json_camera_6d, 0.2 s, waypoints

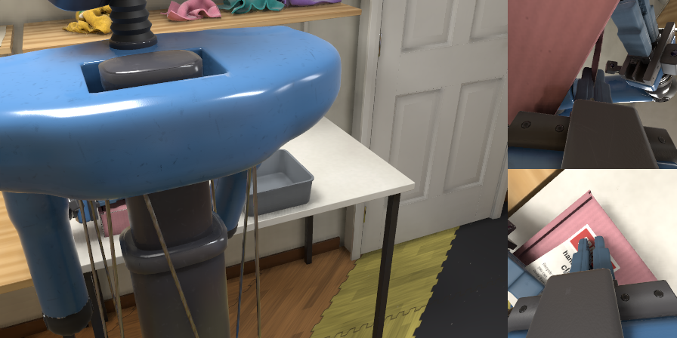R -388 34 1445, -55 70 46, 12 -48 87, 9. L -363 68 1365, 84 -21 50, -15 -97 -17, 4. Base. Camera 1584, -3 -88 -48
{"right": {"position": [-0.388, 0.034, 1.445], "rotation": [-0.829, -0.529, -0.179, 0.120, -0.481, 0.868], "gripper": 0.009}, "left": {"position": [-0.363, 0.068, 1.365], "rotation": [-0.521, -0.068, 0.851, -0.149, -0.974, -0.169], "gripper": 0.004}, "base": [0.000, 0.000, 0.000]}

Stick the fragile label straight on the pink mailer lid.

{"right": {"position": [-0.387, 0.037, 1.446], "rotation": [-0.831, -0.527, -0.175, 0.121, -0.479, 0.870], "gripper": 0.009}, "left": {"position": [-0.363, 0.068, 1.365], "rotation": [-0.521, -0.067, 0.851, -0.150, -0.974, -0.168], "gripper": 0.019}, "base": [0.000, 0.000, 0.000]}
